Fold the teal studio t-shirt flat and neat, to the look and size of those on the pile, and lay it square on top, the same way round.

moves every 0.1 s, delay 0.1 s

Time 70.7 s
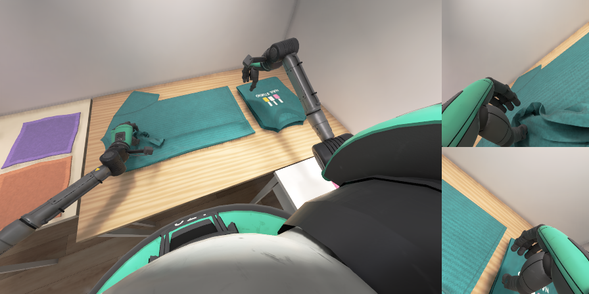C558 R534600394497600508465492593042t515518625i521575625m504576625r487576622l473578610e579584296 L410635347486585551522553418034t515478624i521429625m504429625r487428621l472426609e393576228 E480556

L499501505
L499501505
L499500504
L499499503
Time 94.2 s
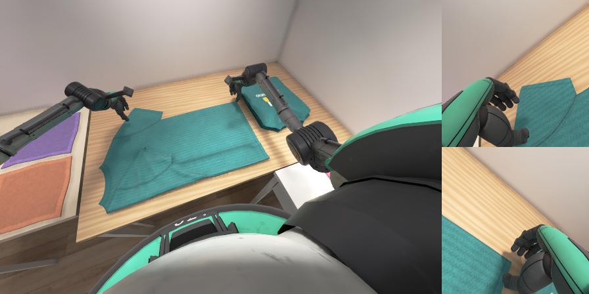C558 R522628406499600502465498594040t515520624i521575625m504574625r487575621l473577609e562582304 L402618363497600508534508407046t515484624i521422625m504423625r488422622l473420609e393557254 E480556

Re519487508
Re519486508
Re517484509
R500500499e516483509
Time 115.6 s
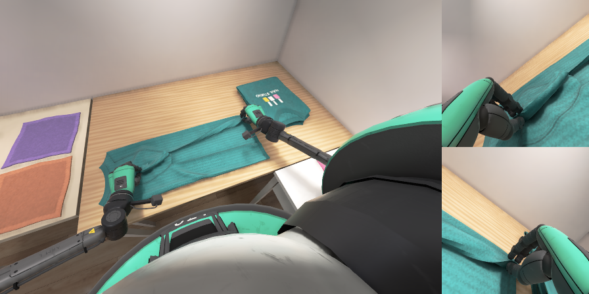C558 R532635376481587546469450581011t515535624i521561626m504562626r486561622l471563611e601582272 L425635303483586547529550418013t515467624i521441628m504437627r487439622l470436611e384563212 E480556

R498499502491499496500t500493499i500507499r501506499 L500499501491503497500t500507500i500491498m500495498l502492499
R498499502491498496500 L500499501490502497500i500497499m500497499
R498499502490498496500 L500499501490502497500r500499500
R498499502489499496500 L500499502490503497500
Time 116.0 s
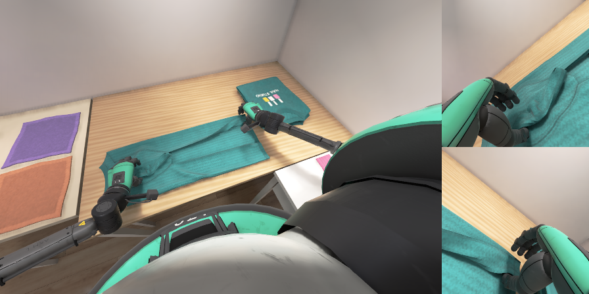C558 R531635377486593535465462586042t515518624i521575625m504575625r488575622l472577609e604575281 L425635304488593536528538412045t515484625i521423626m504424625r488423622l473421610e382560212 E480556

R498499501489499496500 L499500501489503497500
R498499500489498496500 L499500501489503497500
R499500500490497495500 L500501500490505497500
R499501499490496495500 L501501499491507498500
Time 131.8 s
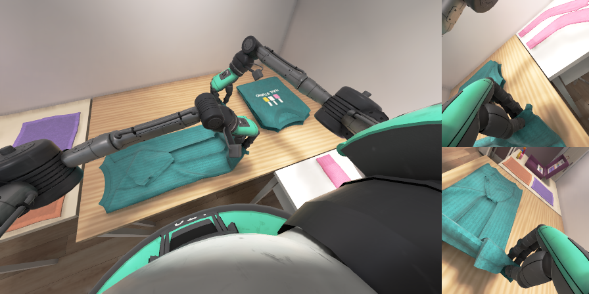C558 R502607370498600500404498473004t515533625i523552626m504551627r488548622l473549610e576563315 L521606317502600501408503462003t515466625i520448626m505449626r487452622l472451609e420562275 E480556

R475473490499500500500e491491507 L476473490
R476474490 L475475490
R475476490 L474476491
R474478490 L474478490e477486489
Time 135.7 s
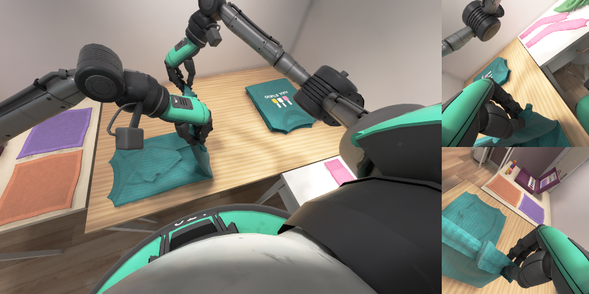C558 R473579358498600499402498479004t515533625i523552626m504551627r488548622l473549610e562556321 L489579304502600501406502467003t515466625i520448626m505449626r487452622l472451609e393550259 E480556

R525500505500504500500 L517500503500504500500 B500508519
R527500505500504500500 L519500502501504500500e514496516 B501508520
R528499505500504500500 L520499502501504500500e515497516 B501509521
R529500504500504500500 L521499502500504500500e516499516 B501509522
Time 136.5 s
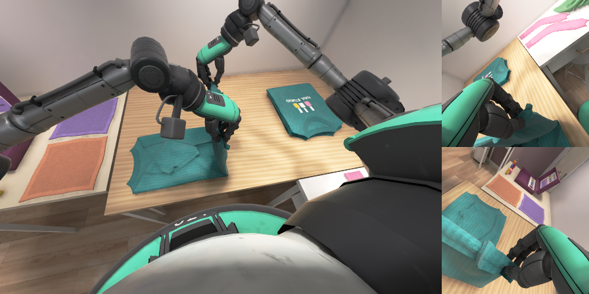C558 R495579362498600499400498490004t515533625i523552626m504551627r488548622l473549610e580556316 L505579306502600501402502479003t515466625i520448626m505449626r487452622l472451609e405549271 E480556

R535500502500505500500 L525499500501505500500 B502511525
R535500501500505500500 L525500500501505499500 B502511525
R534499501500505500500 L524500500500505499500 B501511526
R534500500500505499500 L524500500500505500500 B501511526
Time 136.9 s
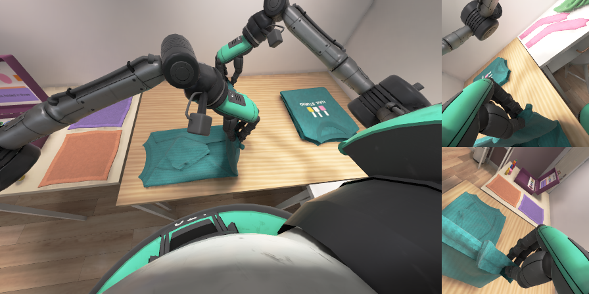C558 R510579363497600500400497498004t515533625i523552626m504551627r488548622l473549610e591555311 L515579307502600501401502486003t515466625i520448626m505449626r487452622l472451609e413550277 E480556

R535499499499505500500 L524499498500505500500 B501511526
R534499498499505500500 L524499498500505500500 B501511526
R534500499500505500500 L524500498500505500500 B501510526
R533500498500505500500 L524500498500505500500 B501510525
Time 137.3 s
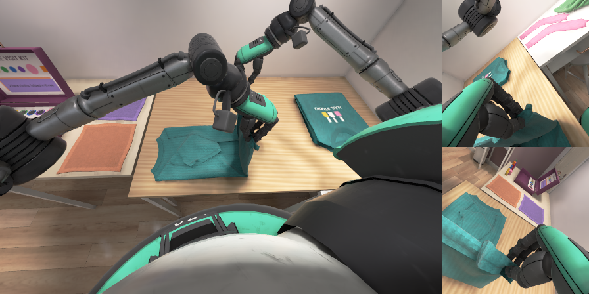C558 R524579363498600500400498505004t515533625i523552626m504551627r488548622l473549610e602552304 L525579306502600500400502493003t515466625i520448626m505449626r487452622l472451609e422549281 E480556

R533500497500505500500 L523500497500504500500 B501510524
R532500497500504499500 L522499497500504500500 B501510523
R530499496500504499500 L520499496501504500500 B502510522
R528499496499504500500 L519499497501505499500 B501509522
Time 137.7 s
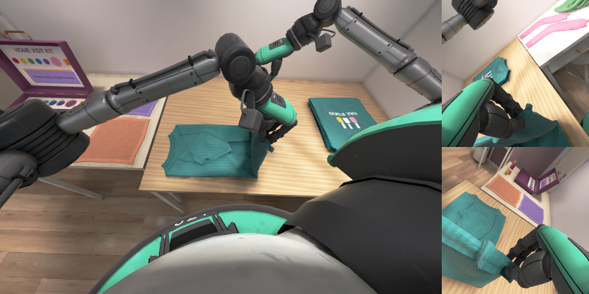C558 R537579362498600500401498512004t515533625i523552626m504551627r488548622l473549610e611545296 L535579305502600500400502500003t515466625i520448626m505449626r487452622l472451609e431549284 E480556

R527500496499505500500 L519500497500504499500 B501509521
R526500496500504500500 L518500497500504500500 B501508520
R524499495500504500500 L518499495500504500500e516495503 B501508518
R522500496500503500500 L516499496500503500500 B501507517
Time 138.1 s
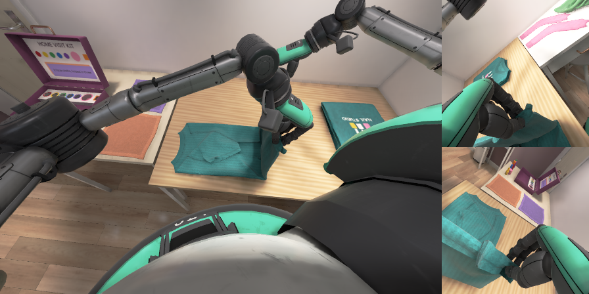C558 R549579360498600500402498518004t515533625i523552626m504551627r488548622l473549610e617535288 L543579304502600500400502506003t515466625i520448626m505449626r487452622l472451609e439549286 E480556

R520500496500503500500 L514499497500503500500 B501506515
R518500496500503500500 L512500497 B501506514
R516500496 L511500497500502500500 B500505513
R515500496500502500500 L510500497500502500500 B500505511
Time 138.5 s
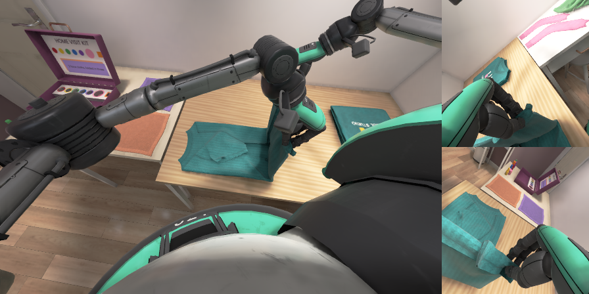C558 R557579359498600500403498522004t515533625i523552626m504551627r488548622l473549610e620524283 L549579303502600500401502510003t515466625i520448626m505449626r487452622l472451609e445548287 E480556

R512499497500502500500 L508500497 B501504509
R510499498500502500500 L507500498501502500500 B501503507
R507499499 L505500499 B500502506
R505500499 L503499500
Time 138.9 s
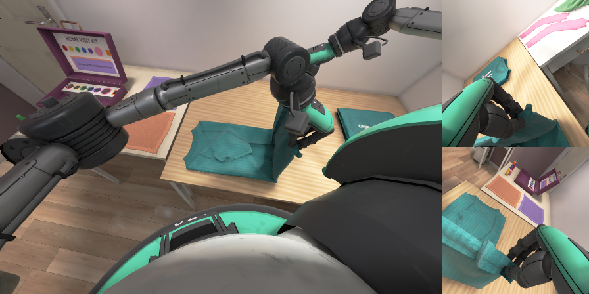C558 R562579358498600501403498525004t515533625i523552626m504551627r488548622l473549610e621519280 L552579302502600500401502513003t515466625i520448626m505449626r487452622l472451609e448547287 E480556

L502499499 B500501502
R501499499
hold
hold
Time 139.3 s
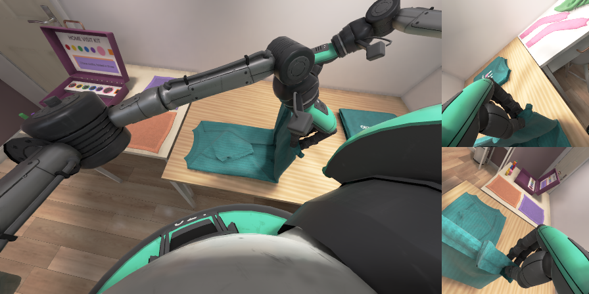C558 R563579357498600500403498525004t515533625i523552626m504551627r488548622l473549610e621518279 L553579302502600501401502514003t515466625i520448626m505449626r487452622l472451609e449547287 E480556

hold
hold
hold
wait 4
R494502501 L493502501e492495501
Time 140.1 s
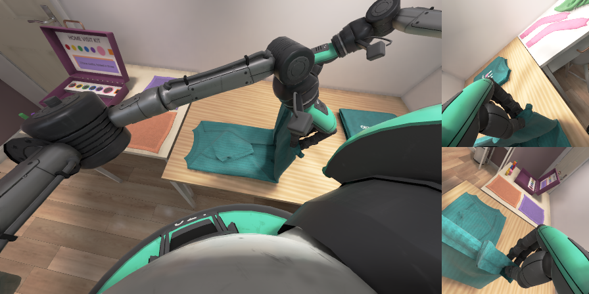C558 R563579357498600500403498525004t515533625i523552626m504551627r488548622l473549610e621518279 L553579302502600500401502514003t515466625i520448626m505449626r487452622l472451609e449547287 E480556

R487504502500500499500 L487504502e485490502
R482505503 L481506504500500499500e479490501
R481506503500500498500 L479507504499500499500e478497499
R479507503 L478508504499500499500e478503497
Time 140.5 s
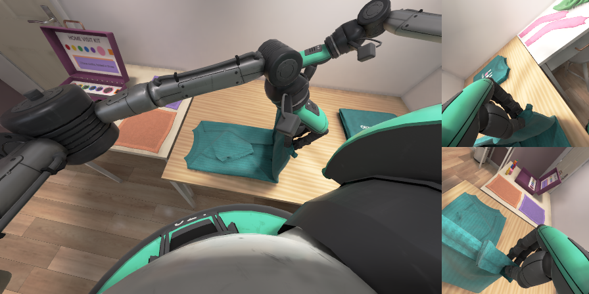C558 R559580358499600500403499525004t515533625i523552626m504551627r488548622l473549610e620521281 L549581302502600501401502514003t515466625i520448626m505449626r487452622l472451609e444544287 E480556

R478509503499500498500 L478510503
R477510504 L477511504500500499500
R477512505500500498500 L476512505499500499500
R476513504500500498500 L475513505499500499500
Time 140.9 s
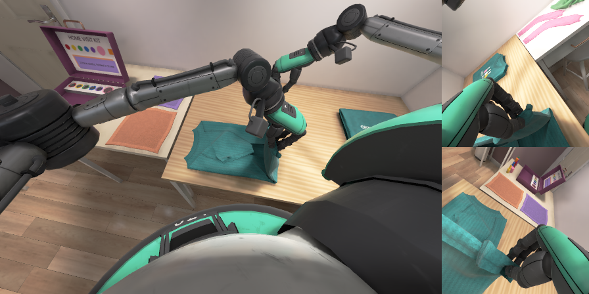C558 R551584360501600499403501525004t515533625i523552626m504551627r488548622l473549610e619532286 L540585304504600500401504514003t515466625i520448626m505449626r487452622l472451609e435547286 E480556

R475513504500500498500 L475514505499500499500
R475515504500500498500 L475516504500500498500
R475517504500500498500 L475518504500500498500
R475519504500500498500 L476520504499500498500
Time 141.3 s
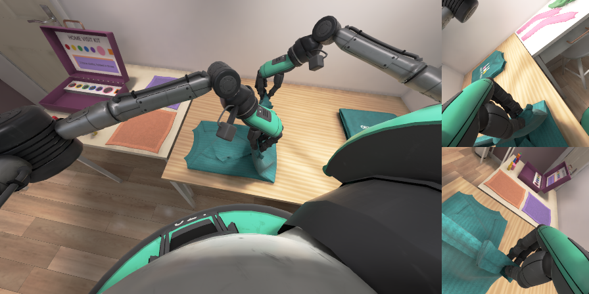C558 R541590362504600499403504525004t515533625i523552626m504551627r488548622l473549610e613545292 L530591306506600499401506513003t515466625i520448626m505449626r487452622l472451609e426551282 E480556

R476521504500500498500 L477522504499500498500
R476523504500500498500 L477523504500500497500
R477524503499500498500 L477524504500500497500
R477524503500500498500 L477524504499500497500
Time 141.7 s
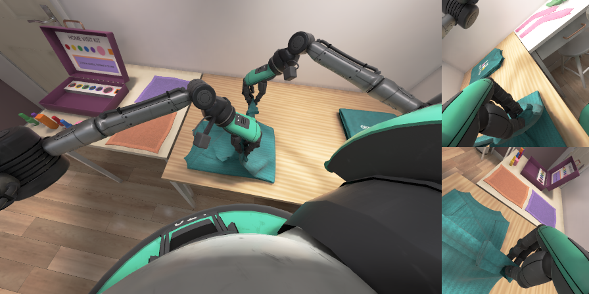C558 R531598363506600498403507525004t515533625i523552626m504551626r488548622l473549610e606554298 L520600308510600499401510513003t515466625i520448626m505449626r487452622l472451609e418557276 E480556

R477524504500500498500 L477523504499500497500e485510486
R477523504500500498500 L477522504500500497500e485509485
R477522504500500497500 L477522504500500497500e487510485
R477521503500500497500 L478521503499500496500e489511485
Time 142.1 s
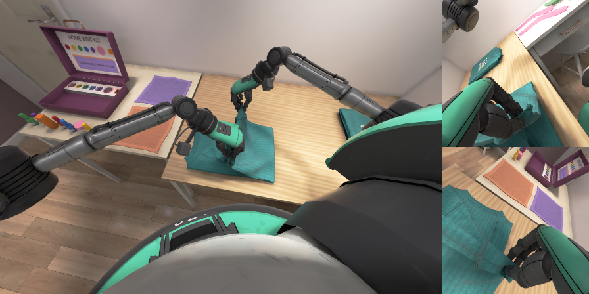C558 R522608365509600497404510525004t515533625i523552626m504551626r488548622l473549610e598562302 L511609309514599498402515513003t515466625i520448626m505449626r487452622l472451609e412562270 E480556

R478521503500500497500 L479520503499500496500
R479520503499500498500 L479520504500500496500
R479519504499500498500 L480519504500500497500
R480519503500500498500 L481518503500500497500
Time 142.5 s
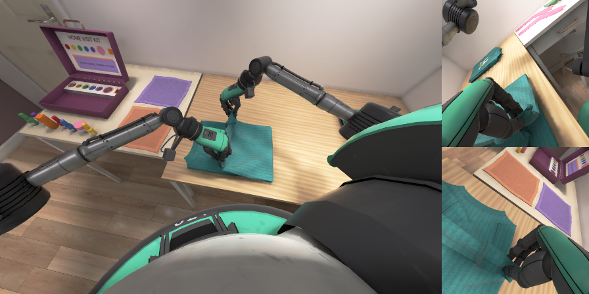C558 R513617366513599496404514525004t515533625i523552626m504551626r488548622l473549610e589567306 L502618311520598497403520513003t515466625i520448626m505449626r487452622l472451609e407567264 E480556

R481518503500500497500 L482517503499500497500
R483516503500500497500 L482516503499500497500
R484515503500500498500 L484515503500500497500
R485514503500500498500 L485513502500500496500
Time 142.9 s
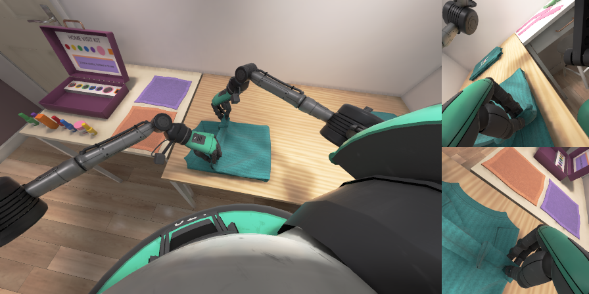C558 R505625368517598495405518525004t515533625i523552626m504551626r488548622l473549610e580570308 L495625312524597496404525513003t515466625i520448626m505449626r487452622l472451609e406570259 E480556

R486512502500500498500 L487511502500500496500
R487510502500500498500 L488510502499500497500
R490509501500500498500 L490509501499500498500
R494505501 L494506501
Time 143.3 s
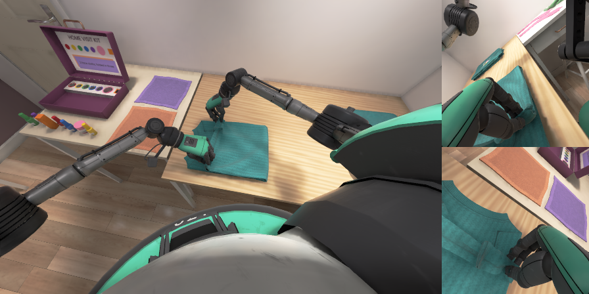C558 R499630369520598495405521525004t515533625i523552626m504551626r488548622l473549610e573572310 L490630313530595496405530513003t515466625i520448626m505449626r487452622l472451609e405573256 E480556

hold
R500500500
hold
hold
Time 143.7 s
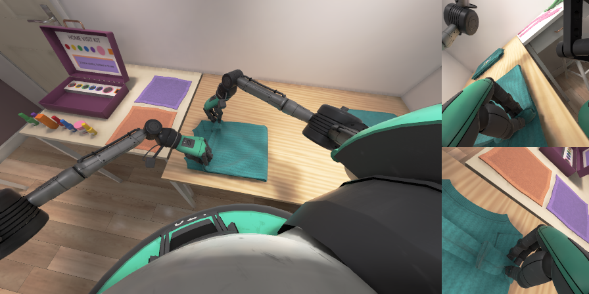C558 R498632369521598495406522525004t515533625i523552626m504551626r488548622l473549610e571573311 L488632313530595495406531513003t515466625i520448626m505449626r487452622l472451609e405574255 E480556

hold
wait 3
R499501500500500499500 L499501500
R498503500 L498503500
R497504501499500499500 L497504501500500501500
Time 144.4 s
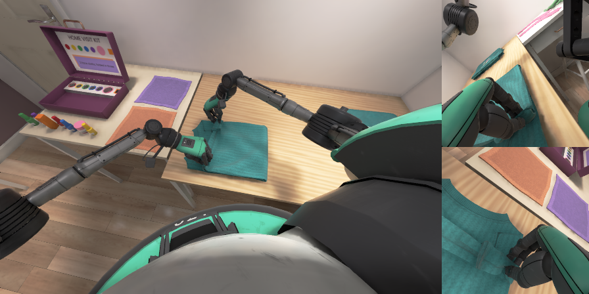C558 R497632369522597495406522525004t515533625i523552626m504551626r488548622l473549610e571573311 L488632313530595496406531513003t515466625i520448626m505449626r487452622l472451609e405573255 E480556

R497504501499500499500 L497505501501500502500
R497504500 L497505501501500502500
R497504500500500499500 L497505501500500502500
R498503500500500499500 L499503500
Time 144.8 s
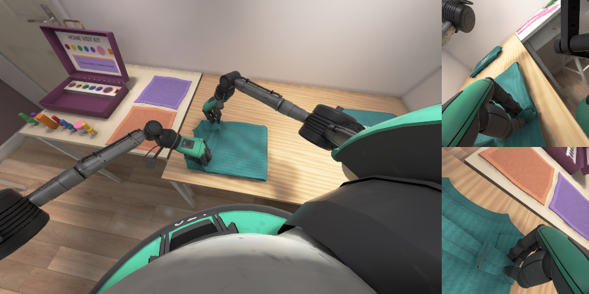C558 R496634369523597494406524525004t515533625i523552626m504551626r488548622l473549610e569573311 L487634314528596496405529513003t515466625i520448626m505449626r487452622l472451609e406574255 E480556

L500501500
hold
hold
R500499500500500501500t502525491i496488495m500492496l500501500 L500500500501500501500i499514494l500499500
Rt501516495i497496498m500500498r499507501l499505501 L500500500501500502500t502484494i500503498m499500498r499494500l498493501
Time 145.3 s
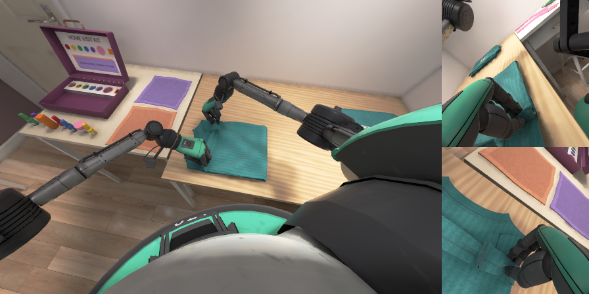C558 R496634369523597494406524525004t515533625i523552626m504551626r488548622l473549610e568573311 L486635314527596496405528513003t515466625i520448626m505449626r487452622l472451609e406574256 E480556

R500500499501500502500t500498499i499513501m500513500r499520502l497521501 L500500500500500503500t500503499i501489500m499489500r500484501l498481502
R500500499501500503500t500484500i500523500m500523500r499530501l499528500 L501500500500500503500t500517500i501480500m499478501r500475501l500474501e499494504
R501500499501500503500t500480500i500520499m500520499r500520499l499523499 L501500500501500503500t500521500i500480499m500482499r500476500
R501500499501500503500t500483500i500516499r501509498l502512499 L501499500501500504500t500518500i500483499m500487499r501486498
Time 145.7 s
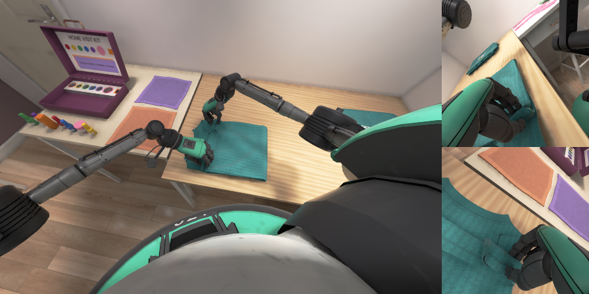C558 R496635369520598495405521525026t515526625i521568626m504567626r487570624l470571611e569574310 L487635314524597497404524513024t515473625i521434626m504434627r487433623l471430611e406573257 E480556

R501500499501500503500t500493500i500506499m500507499r501504498l502505499 L501499500500500504500t500507499i500492499m500492499r501494498l501493498
R500500499501500503500t500499500 L501499500500500504500i500497500m500495500
R500500499500500503500r500503500 L500500500501500504500r500499500
R500500499500500503500 L501499501501500504500i500501500
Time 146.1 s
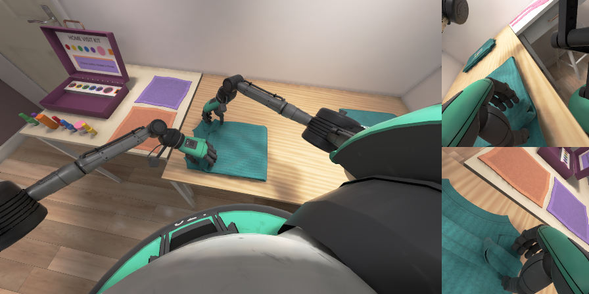C558 R496635369516599496405517525047t515515624i521577625m504577625r488577621l473579609e571574309 L486635314518598497403518513047t515484624i521422625m504423625r488423621l472421609e406571258 E480556

R501500500501500503500 L501499501501500504500
R501500499501500504500 L501499501500500505500
R500501499501500504500 L500500501501500505500
R499501499501500505500 L500500501501500505500
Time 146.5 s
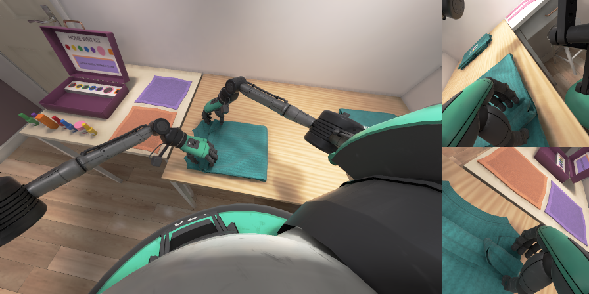C558 R496635369511599497404512525046t515516624i521577625m504577625r487578622l473580609e573575308 L487635314512599498402512513047t515484624i521423625m504423625r488422622l472420609e406570260 E480556

R497501499502500505500 L498502501501500505500
R496502498502500505500 L496502502500500506500
R494502498501500505500 L494502503501500506500
R492501499501500505500 L493502503501500505500
